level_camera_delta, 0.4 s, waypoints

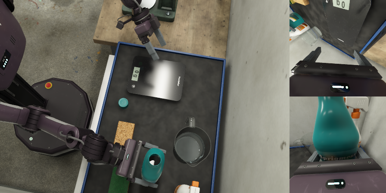R 44 872 69, 93 27 -27, -27 -4 -96, 96. L 57 887 497, 48 64 -60, 27 54 80, 110. Camera 1016, 0 94 33, 100 0 0

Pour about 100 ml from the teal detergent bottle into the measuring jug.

R502479484483523506490 L500501500
